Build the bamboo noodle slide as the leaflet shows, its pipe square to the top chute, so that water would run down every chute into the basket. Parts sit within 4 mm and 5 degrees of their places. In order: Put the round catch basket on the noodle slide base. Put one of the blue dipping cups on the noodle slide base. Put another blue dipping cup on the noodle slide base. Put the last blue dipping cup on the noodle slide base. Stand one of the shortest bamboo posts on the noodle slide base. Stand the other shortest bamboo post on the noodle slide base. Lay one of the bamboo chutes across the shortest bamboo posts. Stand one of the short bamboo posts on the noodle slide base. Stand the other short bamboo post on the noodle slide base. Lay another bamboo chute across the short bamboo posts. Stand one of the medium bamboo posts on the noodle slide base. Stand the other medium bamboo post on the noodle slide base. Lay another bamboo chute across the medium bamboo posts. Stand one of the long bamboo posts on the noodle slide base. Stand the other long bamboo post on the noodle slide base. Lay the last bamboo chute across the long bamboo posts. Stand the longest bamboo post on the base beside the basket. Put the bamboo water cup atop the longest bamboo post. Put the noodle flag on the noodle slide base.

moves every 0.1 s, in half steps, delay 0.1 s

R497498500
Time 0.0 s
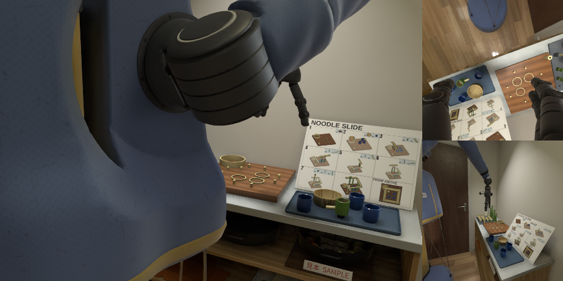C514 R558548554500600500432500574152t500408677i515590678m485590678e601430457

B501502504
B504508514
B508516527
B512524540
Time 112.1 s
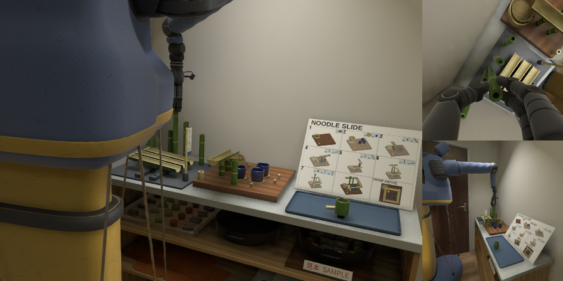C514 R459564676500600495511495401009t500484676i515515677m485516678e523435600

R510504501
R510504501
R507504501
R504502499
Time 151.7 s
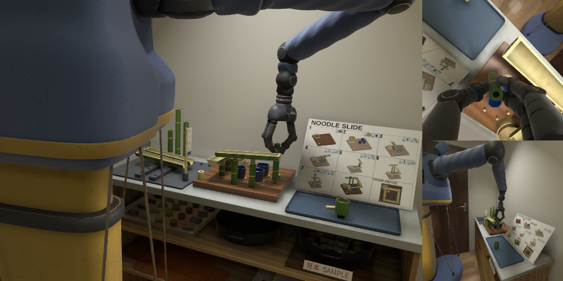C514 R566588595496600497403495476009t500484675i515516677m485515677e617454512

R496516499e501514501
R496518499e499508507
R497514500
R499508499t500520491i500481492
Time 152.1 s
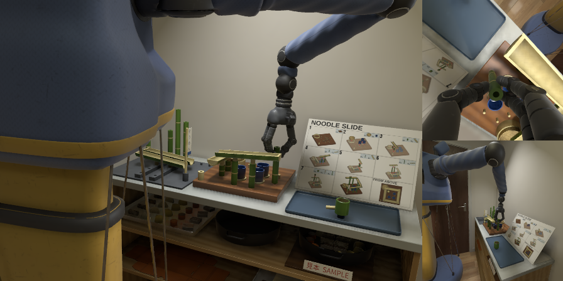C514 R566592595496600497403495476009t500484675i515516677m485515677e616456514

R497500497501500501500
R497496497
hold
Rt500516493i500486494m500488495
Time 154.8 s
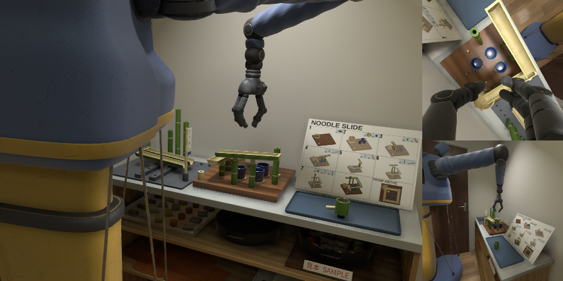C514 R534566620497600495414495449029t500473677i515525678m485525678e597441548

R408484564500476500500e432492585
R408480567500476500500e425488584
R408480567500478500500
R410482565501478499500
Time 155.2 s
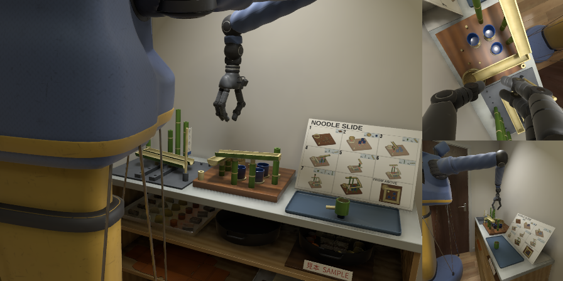C514 R515563634499600493424495435029t500473677i515525678m485525678e581438566

R411482564501478499500
R410482565501476499500e415492568
R411484564501478499500e410490565
R410482563501478499500e406486561
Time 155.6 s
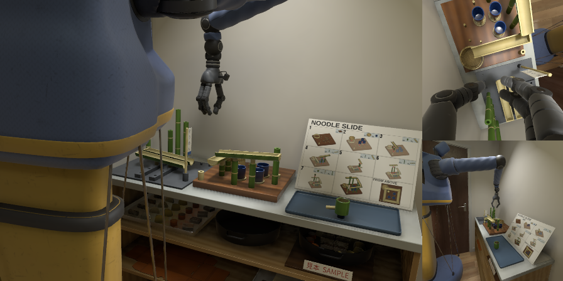C514 R496560649501600493436495423029t500473677i515525678m485525678e562435581

R408482564501478499500e391466558
R411482564501478499500e388466553
R410482565501476499500e388482550
R411484564500476500500e394498544
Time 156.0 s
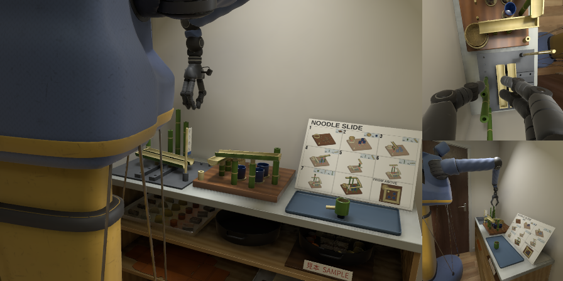C514 R477557663503600493449495414029t500473677i515525678m485525678e539429593

R410486565503478500500
R414500561501480499500
R422520555501480499500
R441550540503484500500
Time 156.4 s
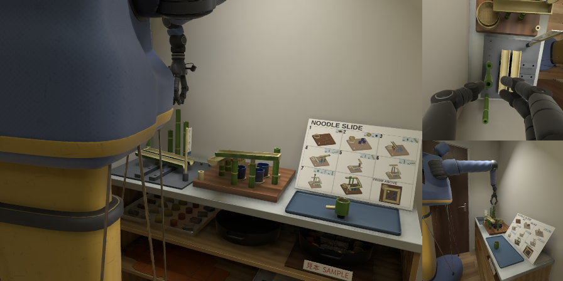C514 R459556677504600493464495407029t500473677i515525678m485525678e515431602

R465574524503490500500
R487586507
R499584499
R501570496
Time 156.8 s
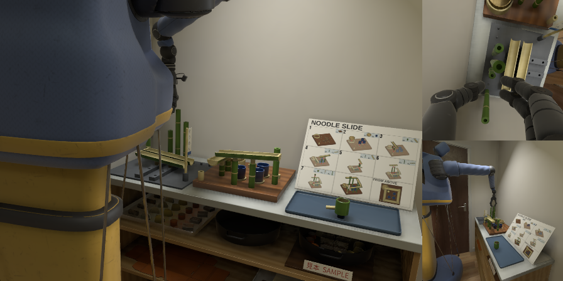C514 R452572682505600494470495405029t500473677i515525678m485525678e508444605

R499548496
R497528497
R496514499
R497508497
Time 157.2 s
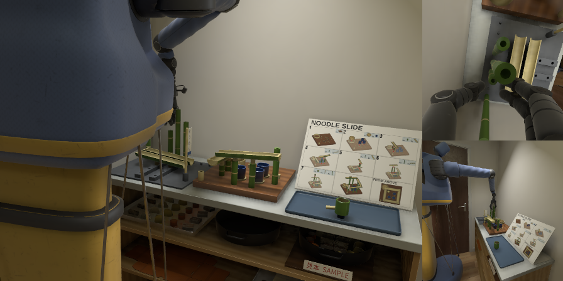C514 R452582682504600494470496405029t500473677i515525678m485525678e508449606

R499506496
hold
R499498499
hold
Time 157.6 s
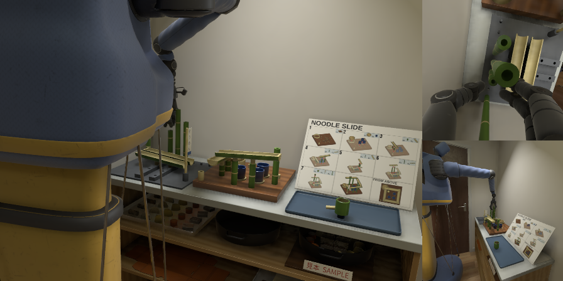C514 R452583682504600494470496405029t500473677i515525678m485525678e508450606

hold
R497512497
R499528499
R500542497
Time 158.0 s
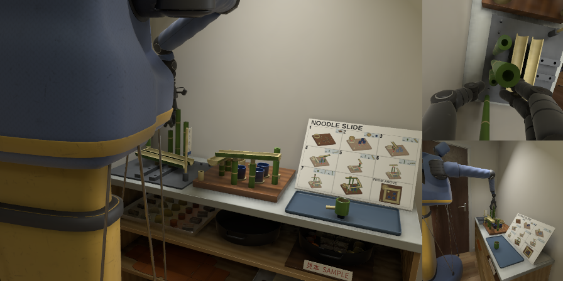C514 R452585682504600494470496405029t500473677i515525678m485525678e508452606

R499544499
R499536499
R497522497
R497508497
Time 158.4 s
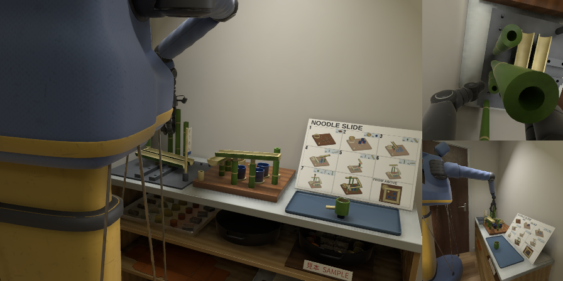C514 R453594682504600494470496405029t500473677i515525678m485525678e506457607

hold
hold
Rt500504500i500496500m500497500
Rt500505500m500491500
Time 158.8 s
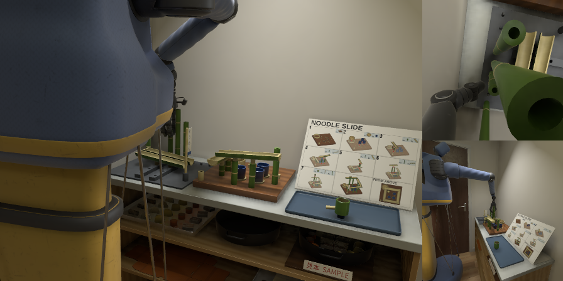C514 R453595682504600494470496405028t500474677i515525678m485525678e507458607

Rt500505500i500495500m500496500
Rt500505500i500495500m500496500
Rt500505500i500495500m500497500
Rt500501500i500500501m500501500
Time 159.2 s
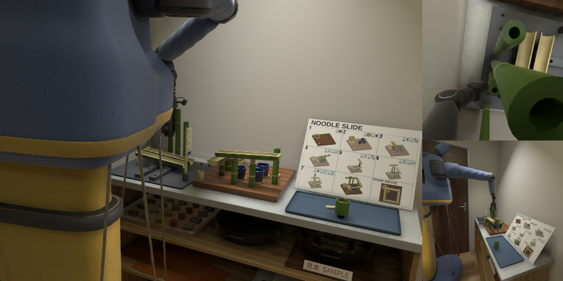C514 R453595682504600494470496405016t500480677i515519678m485519678e507458607

Rt500506498i500496499m500496499
Rt500513494i500491496m500490496
R499496499t500516492i500487494m500486495
R499486499t500513494i500489496m500488496
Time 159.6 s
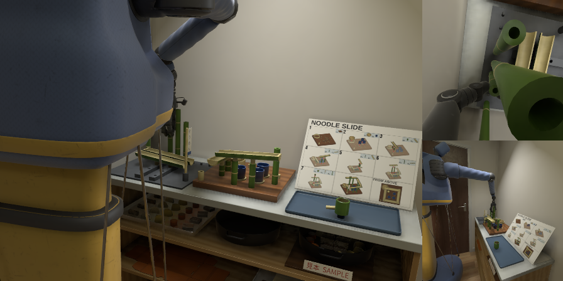C514 R453595682504600494470496405010t500484675i515516677m485517677e507458607

R499474499t500513495m500488496
R497464497t500514494i500489496m500487495
R497460497m500487496
R497456500t500514495m500488496
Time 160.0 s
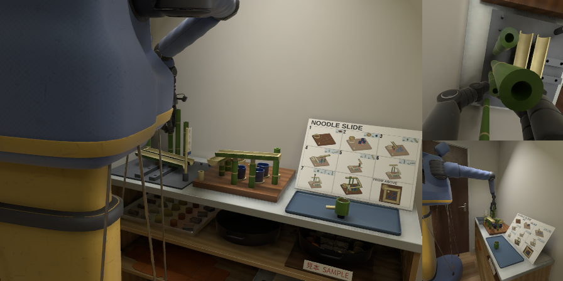C514 R453588682504600495470496405010t500484675i515516677m485516677e508454606

R499458499
R497456497t500513495i500490497m500489496
R497454497t500512495i500491497
R499460499t500510495i500492497m500490496
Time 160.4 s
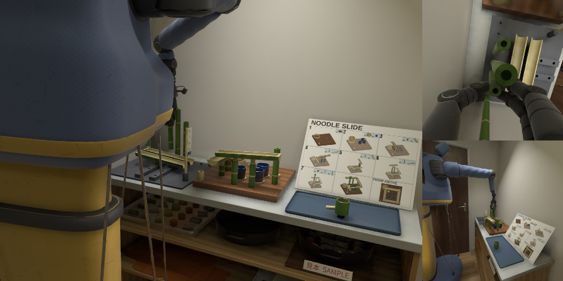C514 R453579682504600495470496405010t500484676i515516677m485516677e509448606

R499466499t500509496i500493497m500491497
R499478499t500508497i500494498m500492497
hold
hold
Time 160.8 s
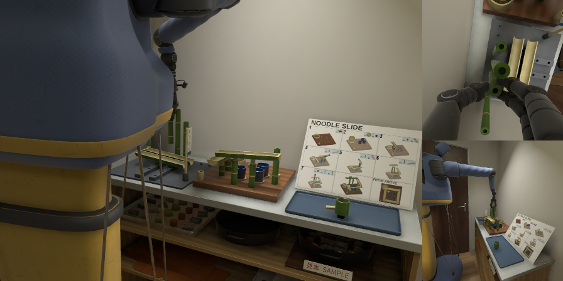C514 R453575682504600494470496405010t500483676i515516677m485516677e510445605

hold
R497482497t500511495i500492497m500490496
R497460497t500519492i500486495m500485494
R497428497t500520490i500485494m500483493
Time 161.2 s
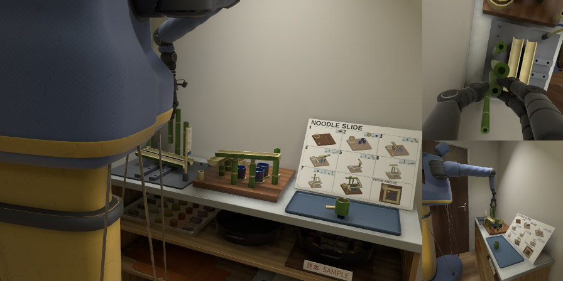C514 R453572682504600495470496405010t500484675i515516677m485516677e510443605

R497406497t500521491i500484494m500482493
R496392499e490438490
R496388499e484436490
R497388497i500484493e480426486
